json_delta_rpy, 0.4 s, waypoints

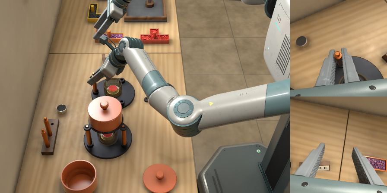R 725 -411 141, 58 -5 -82, -9 -100 0, 64. L 761 -179 85, 57 -27 -78, -43 -90 0, 15. Base. Camera 713 888 1122, -10 -67 -73, -99 14 1

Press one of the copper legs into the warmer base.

{"right": {"position": {"x": -0.1, "y": 0.0, "z": -0.1}}, "left": {"position": {"x": -0.5, "y": 0.1, "z": 0.6}, "rotation": {"roll": 0.1, "pitch": 0.0, "yaw": 0.0}, "grip": 0.23}, "base": {"forward": 0.1, "left": 0.0, "turn_left": 0.0}}
